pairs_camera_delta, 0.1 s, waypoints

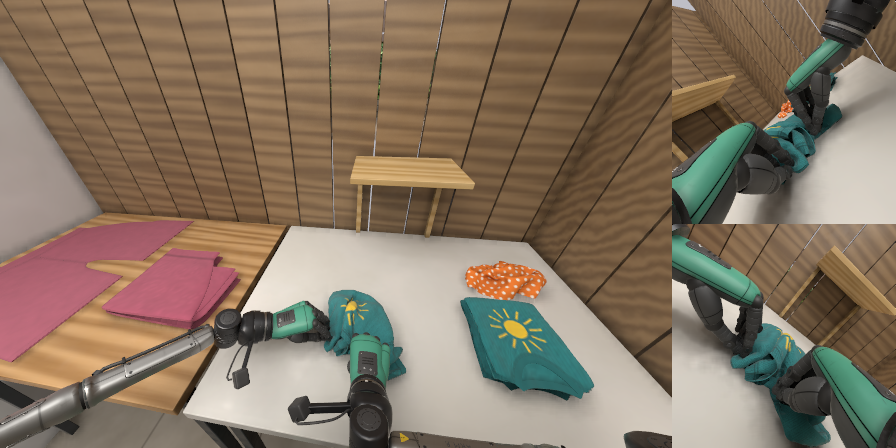R 53 299 506, 7 54 84, 13 -84 53, 0, tips 14 49 124, 22 51 126, 4 47 126, -12 47 122, -28 49 109. L -29 276 547, 56 60 57, -78 61 12, 0, tips 14 -47 123, 21 -57 127, 2 -49 125, -12 -47 122, -27 -49 109. Base. Camera 1342, -1 -84 -54

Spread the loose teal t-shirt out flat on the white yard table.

R: position x=+0 y=+0 z=+0 rotation rx=-0.2 ry=+0.0 rz=+0.1 thumb thumb_x=+6 thumb_y=+36 thumb_z=-21 index index_x=-4 index_y=-25 index_z=-13 middle middle_x=+1 middle_y=-12 middle_z=-7 ring ring_x=+0 ring_y=+0 ring_z=+0 little little_x=+0 little_y=-1 little_z=+0 | L: position x=+0 y=+0 z=+0 rotation rx=-0.2 ry=-0.3 rz=+0.2 thumb thumb_x=+6 thumb_y=-33 thumb_z=-20 index index_x=-2 index_y=+27 index_z=-13 middle middle_x=+3 middle_y=+11 middle_z=-6 little little_x=+0 little_y=+0 little_z=+0 | base forward=+0 left=+0 turn_left=+0.0
